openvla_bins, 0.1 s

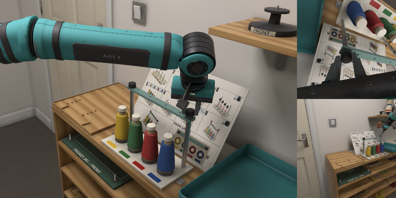R 123 32 870, 5 61 79, -98 -12 15, 26. Camera 648, 4 -89 -46

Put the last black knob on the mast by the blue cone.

127 129 128 128 128 128 37
